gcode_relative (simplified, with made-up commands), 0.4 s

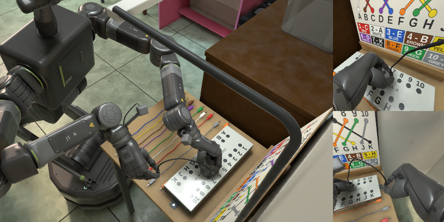R 547 -234 168, 44 28 -85, 55 -84 0, 0, tips 16 37 125, 16 59 126, 6 45 62, -10 43 56, -22 42 51. L 692 -128 69, 22 -47 -85, -90 -43 0, 4, tips 16 -35 124, 15 -62 125, 7 -45 63, -10 -43 56, -22 -42 51. Base. Camera 714 -543 900, -24 57 -79, 92 39 0

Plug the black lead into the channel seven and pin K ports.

T1 G91 G1 X0.0 Y0.0 Z0.0 A0.0 B0.0 C0.0 S0.0
T2 G91 G1 X-24.2 Y13.4 Z58.7 A0.0 B0.0 C-0.9 S9.5
T2 M100 (thumb) -1.5 3.1 0.0
T2 M100 (index) 0.8 -1.1 0.8
T2 M100 (middle) -0.9 0.9 8.4
T2 M100 (ring) 0.5 1.4 6.3
T2 M100 (little) 0.1 2.5 4.5
